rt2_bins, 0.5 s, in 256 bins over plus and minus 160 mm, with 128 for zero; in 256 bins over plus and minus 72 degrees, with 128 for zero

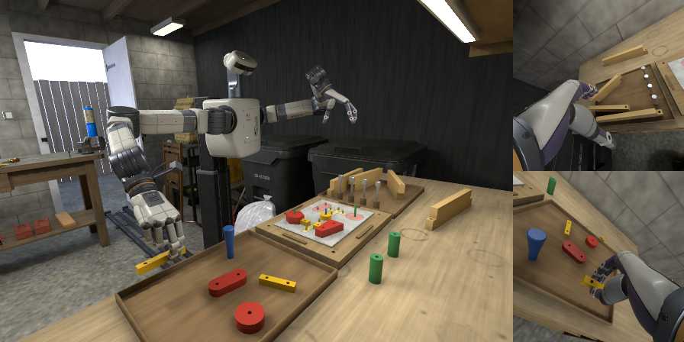R 303 -748 86, 11 -4 -99, 94 -32 12, 11, tips 15 31 124, 23 56 126, 6 57 125, -9 41 57, -21 41 53. L 528 46 314, 0 0 -100, -100 0 0, 96, tips 15 12 123, 21 -106 124, 4 -106 125, -13 -107 122, -28 -104 102. Base. Camera 695 -1107 384, -43 87 -24, 90 44 -4

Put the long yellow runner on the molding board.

0 165 183 160 128 128 126 255 128 128 128 128 128 128 128 128 128 127 130 127 128 129 127 128 128 128 128 128 128 0 128 128 128 128 128 128 128 128 128 128 128 128 128 128 128 128 128 128
